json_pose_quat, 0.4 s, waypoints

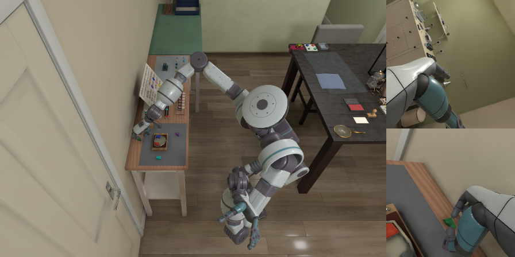R 851 -351 28, 6 -17 -98, 98 18 3, 14, tips 24 34 133, 26 83 135, 9 54 93. L 523 553 419, 77 62 17, 61 -79 11, 119, tips 21 13 152, 30 -130 154, 6 -130 154. Base. Camera 768 845 1434, -16 -63 -76, -97 25 -1
{"right": {"position": [0.851, -0.351, 0.028], "rotation": [0.077, 0.640, 0.763, -0.045], "gripper": 0.014, "thumb": [0.024, 0.034, 0.133], "index": [0.026, 0.083, 0.135], "middle": [0.009, 0.054, 0.093]}, "left": {"position": [0.523, 0.553, 0.419], "rotation": [0.214, -0.594, -0.247, -0.735], "gripper": 0.119, "thumb": [0.021, 0.013, 0.152], "index": [0.030, -0.130, 0.154], "middle": [0.006, -0.130, 0.154]}, "base": [0.000, 0.000, 0.000]}

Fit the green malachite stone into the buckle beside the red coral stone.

{"right": {"position": [0.851, -0.350, 0.022], "rotation": [0.078, 0.640, 0.763, -0.043], "thumb": [0.024, 0.034, 0.134], "index": [0.026, 0.083, 0.136]}}
